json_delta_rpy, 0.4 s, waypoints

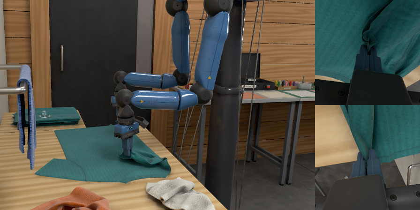R 342 -298 853, 0 0 -100, 100 -1 0, 6. L 427 195 855, -8 0 -100, -87 -50 7, 4. Base. Camera 787 1530 1384, -33 -92 -23, -94 33 4

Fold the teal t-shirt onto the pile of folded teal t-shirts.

{"right": {"position": {"x": 17.4, "y": -1.3, "z": -19.5}, "rotation": {"roll": 0.0, "pitch": 16.7, "yaw": 0.4}, "grip": 0.04}, "left": {"position": {"x": 33.7, "y": 6.9, "z": -24.0}, "rotation": {"roll": -11.9, "pitch": 16.0, "yaw": 12.7}, "grip": 0.01}, "base": {"forward": -0.1, "left": 0.0, "turn_left": 0.0}}
